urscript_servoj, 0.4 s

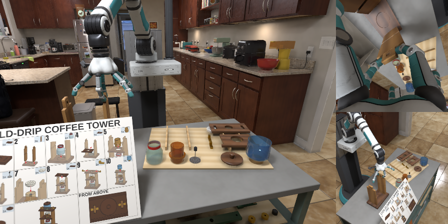R joints 22 33 89 0 58 -111, 610 -219 283, 0 0 -100, 2 100 0, 158, tips 0 -118 127, 25 -9 148, 69 95 129, -69 95 129, -25 -9 148. Torso joints 776. Base. Camera 1380 -133 502, -91 19 -37, 21 98 -2
servoj([0.3814, 0.5817, 1.5461, 0.0052, 1.0122, -1.9321])
rq_move(0)
set_thumb([0.000, -0.118, 0.127])
set_index([0.025, -0.009, 0.148])
set_middle([0.069, 0.095, 0.129])
set_ring([-0.069, 0.095, 0.129])
set_little([-0.025, -0.009, 0.148])
set_torso([0.776])
set_base([0.000, 0.000, 0.0000])

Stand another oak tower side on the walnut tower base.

servoj([0.3891, 0.5957, 1.5460, 0.0032, 0.9975, -1.9385])
set_index([0.010, -0.009, 0.142])
set_middle([0.068, 0.094, 0.130])
set_little([-0.011, -0.008, 0.142])
set_base([0.000, 0.000, 0.0001])
